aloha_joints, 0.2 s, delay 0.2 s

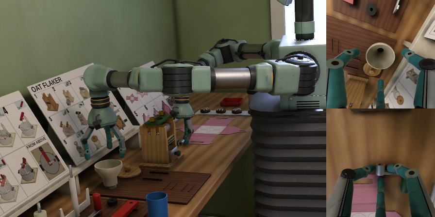R joints 89 38 -105 100 -112 77 -101, 507 -157 18, 3 17 -99, 77 -63 -8, 34, tips 0 -25 147, 23 13 147, -21 13 146. L joints 98 30 -101 52 -114 107 28, 644 304 135, 0 0 -100, 76 65 0, 106, tips 0 62 147, 53 -31 147, -52 -30 147. Torso joints 376. Base. Camera 17 1798 670, 27 -93 -25, -96 -25 -9
[1.702, 0.531, -1.765, 0.909, -1.994, 1.860, 0.482, 0.75, 0.000, 0.062, 0.147, 0.053, -0.031, 0.147, -0.052, -0.030, 0.147, 1.560, 0.668, -1.837, 1.750, -1.958, 1.347, -1.755, 0.24, 0.000, -0.025, 0.147, 0.023, 0.013, 0.147, -0.021, 0.013, 0.146, 0.376, 0.000, 0.000, 0.000]

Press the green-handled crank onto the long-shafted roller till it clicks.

[1.702, 0.529, -1.765, 0.904, -1.993, 1.861, 0.479, 0.75, 0.000, 0.062, 0.147, 0.053, -0.031, 0.147, -0.053, -0.030, 0.147, 1.556, 0.667, -1.837, 1.747, -1.958, 1.343, -1.756, 0.18, 0.000, -0.017, 0.147, 0.015, 0.009, 0.147, -0.025, 0.014, 0.147, 0.375, 0.000, 0.000, 0.000]
